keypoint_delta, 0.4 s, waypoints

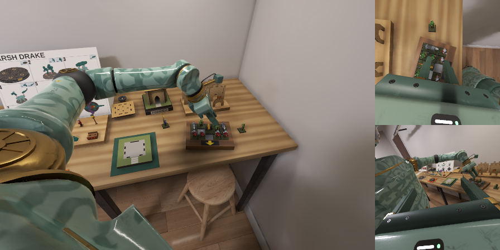R 291 185 47, -86 7 51, 51 12 85, 110. L 100 424 475, 53 85 3, 5 0 -100, 29. Base. Head 41 44. Camera 1382, 0 69 72, 100 0 0

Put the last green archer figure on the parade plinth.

R500500500500500500500500500 L616512528483513513470512511
